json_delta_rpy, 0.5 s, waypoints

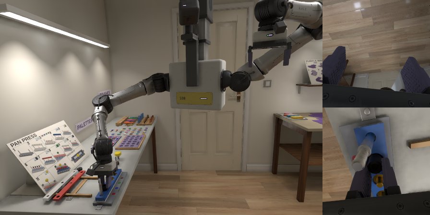R 524 -299 838, 15 6 -99, 36 -93 0, 21. L 342 336 1347, 0 0 -100, 0 -100 0, 94. Base. Camera 1069 288 1333, -88 -44 -19, -44 90 -5

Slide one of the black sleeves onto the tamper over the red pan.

{"right": {"position": {"x": 0.2, "y": 0.1, "z": -1.3}, "grip": 0.36}}
